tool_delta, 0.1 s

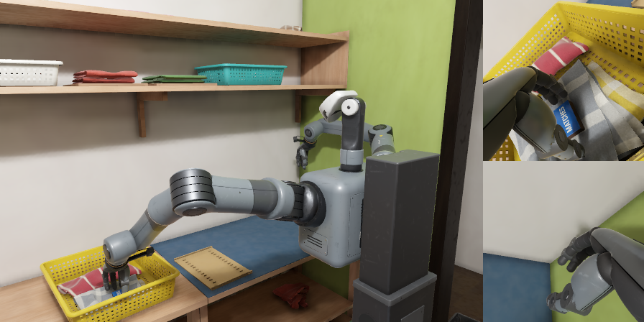R 311 388 1759, 0 100 0, -14 0 99, 45, tips 17 16 124, 26 78 124, 6 78 125, -15 78 121. L -390 616 990, 1 100 -1, 54 -1 -84, 74, tips 17 -1 124, 28 -92 125, 6 -92 125, -17 -92 121. Base. Camera 663, 0 20 98, 100 2 0

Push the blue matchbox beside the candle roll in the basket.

R500500500t500500500i501501500m500500500r500500500 L500500504500500500499t500500500i500500500m500500500r500500500 B500500500
